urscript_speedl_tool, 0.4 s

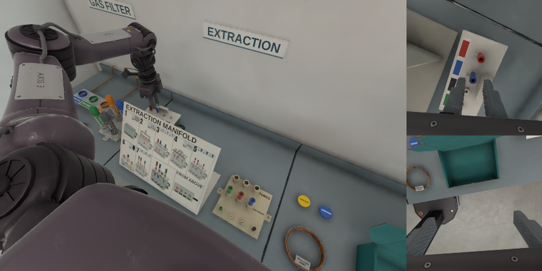R 567 248 -120, 0 100 0, 81 0 -59, 110. L -213 539 598, 0 100 0, 20 0 98, 25. Base. Head 36 52. Camera 727, 0 79 61, 100 0 0

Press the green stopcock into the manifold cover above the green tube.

speedl(in_tool([-0.001, 0.000, 0.000, 0.00, 0.00, 0.00]), a=5) # right
rq_move(0) # right
speedl(in_tool([-0.135, -0.055, -0.160, 0.00, -0.01, 0.02]), a=5) # left
rq_move(198) # left
set_base([0.000, 0.000, 0.000])
set_head([0.00, 0.00])
